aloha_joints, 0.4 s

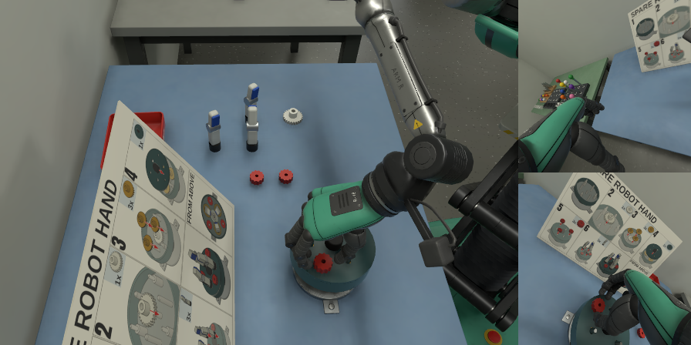R joints 121 35 -113 102 69 -86 109, 572 -151 117, 0 1 -100, 75 -66 -1, 31, tips 15 24 124, 24 70 125, 6 69 126, -10 41 66, -21 39 60. L joints 86 49 -51 112 60 -98 50, 542 178 241, 0 0 -100, -100 0 0, 96, tips 15 12 123, 21 -106 124, 4 -106 125, -12 -107 122, -28 -104 102. Torso joints 194. Base. Camera 849 8 686, -42 -46 -78, -75 66 2
[1.505, 0.848, -0.882, 1.953, 1.039, -1.712, 0.866, 1.00, 0.015, 0.012, 0.123, 0.021, -0.106, 0.124, 0.004, -0.106, 0.125, -0.012, -0.107, 0.122, -0.028, -0.104, 0.102, 2.108, 0.605, -1.971, 1.775, 1.197, -1.507, 1.908, 0.32, 0.015, 0.024, 0.124, 0.024, 0.070, 0.125, 0.006, 0.069, 0.126, -0.010, 0.041, 0.066, -0.021, 0.039, 0.060, 0.194, 0.000, 0.000, 0.000]

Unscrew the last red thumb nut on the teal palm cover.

[1.505, 0.849, -0.881, 1.957, 1.040, -1.713, 0.867, 1.00, 0.015, 0.012, 0.123, 0.021, -0.106, 0.124, 0.004, -0.106, 0.125, -0.012, -0.107, 0.122, -0.028, -0.104, 0.102, 2.042, 0.305, -1.997, 1.322, 1.554, -1.853, 2.504, 0.23, 0.015, 0.028, 0.124, 0.024, 0.066, 0.125, 0.007, 0.063, 0.125, -0.010, 0.041, 0.066, -0.021, 0.039, 0.060, 0.194, 0.000, 0.000, 0.000]
